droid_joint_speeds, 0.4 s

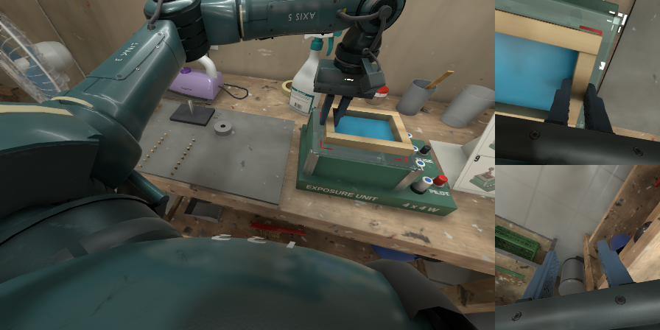R joints 104 92 -83 131 -77 106 -109, 289 -366 163, 1 -1 -100, 49 87 -1, 50. L joints 99 27 -90 85 -82 95 -99, 504 111 146, -1 1 -100, -39 92 1, 17. Torso joints 385. Base. Head 36 50. Camera 92 45 429, 52 38 -77, 59 -81 0

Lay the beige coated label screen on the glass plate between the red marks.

[0.00, 0.00, 0.00, 0.00, 0.00, 0.00, 0.00, 0.54, -0.02, 0.00, -0.01, 0.01, -0.03, -0.02, 0.00, 1.00, 0.000, 0.000, 0.000, 0.000, 0.00, 0.00]
